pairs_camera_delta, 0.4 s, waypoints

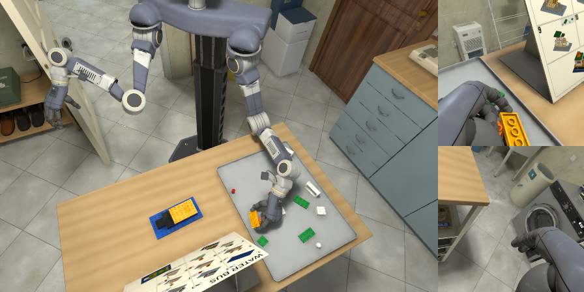R -623 -123 1041, -4 57 82, -36 76 -55, 96, tips 15 -12 123, 21 106 124, 4 106 125, -13 107 122, -28 104 102. L 142 286 982, -59 53 61, -13 -81 58, 40, tips 15 -9 124, 15 -83 126, 7 -43 65, -10 -41 59, -22 -40 53. Base. Camera 1845, 4 -57 -82

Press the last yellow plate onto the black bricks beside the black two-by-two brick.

R: position x=+0 y=+0 z=+0 rotation rx=+0.0 ry=+0.1 rz=+0.0 | L: position x=+0 y=-2 z=-1 rotation rx=+0.2 ry=-0.3 rz=+0.0 grip=-15 thumb thumb_x=+1 thumb_y=-7 thumb_z=+0 index index_x=+0 index_y=+7 index_z=+0 middle middle_x=+0 middle_y=-1 middle_z=-1 ring ring_x=+0 ring_y=-1 ring_z=-2 little little_x=+0 little_y=+0 little_z=+0 | base forward=+0 left=+0 turn_left=+0.0
